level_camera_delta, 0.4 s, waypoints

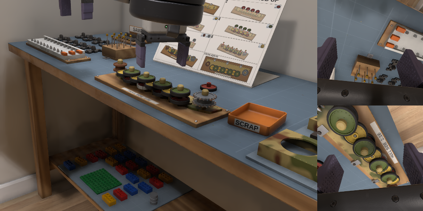R 15 203 816, -4 100 3, -94 -2 -34, 94. L -261 142 1144, 0 100 0, -79 0 61, 94. Base. Camera 323, 2 37 93, 100 -4 0

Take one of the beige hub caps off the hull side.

R505512527497459495500 L500500500
